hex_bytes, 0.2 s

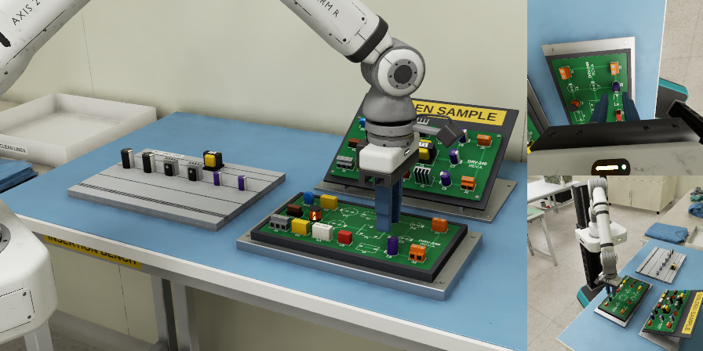R 158 467 930, -1 100 0, -51 0 -86, 25. Base. Camera 553, -2 39 92, 100 5 0

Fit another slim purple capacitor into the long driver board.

60C73C761800800800C6E800800800
